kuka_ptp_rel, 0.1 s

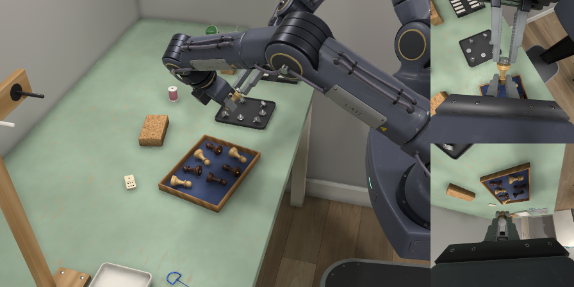R joints 44 28 38 122 -122 -12 -128, 485 -152 979, 53 58 -61, -78 63 -8, 19. L joints -23 68 1 53 12 77 71, 515 -118 949, -36 -40 -84, -74 67 0, 16. Torso joints 537. Camera 350 897 1670, 15 -76 -63, -99 -15 -5

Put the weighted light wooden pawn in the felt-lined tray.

R: PTP_REL {A1 -4.00, A2 -1.08, A3 -4.69, A4 -0.29, A5 2.09, A6 -1.87, A7 11.72}
R: GRIP(10.9)
L: GRIP(0.5)
